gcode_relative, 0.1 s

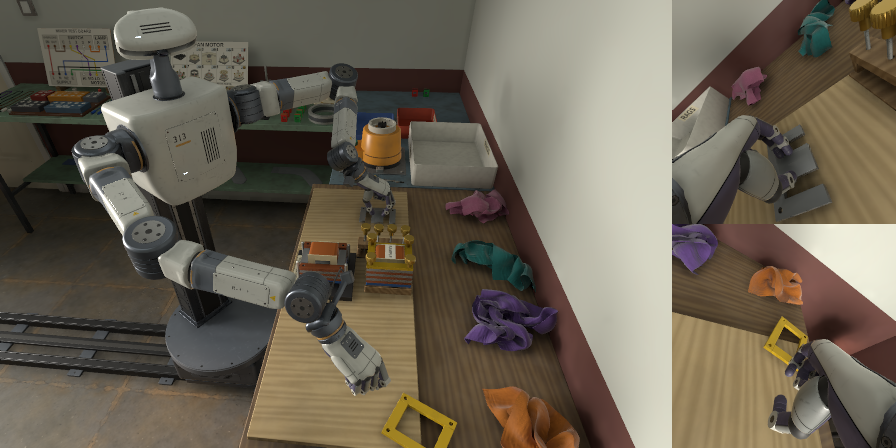R 800 -157 63, 0 1 -100, 99 10 0, 16, tips 17 25 106, 17 69 108, 6 43 74, -10 40 66, -21 39 60. L 477 368 33, 3 3 -100, -79 -61 -4, 22, tips 14 -30 123, 23 -65 124, 7 -69 125, -10 -40 59, -21 -40 53. Base. Camera 1062 -536 807, -51 61 -61, 77 63 -2

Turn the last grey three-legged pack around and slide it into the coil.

T1 G91 G1 X0.0 Y0.0 Z0.0 A0.0 B0.0 C0.0 S15.8
T2 G91 G1 X-0.1 Y0.0 Z1.6 A0.0 B0.0 C0.0 S7.2
T2 M100 (little) -0.4 -1.0 -1.3
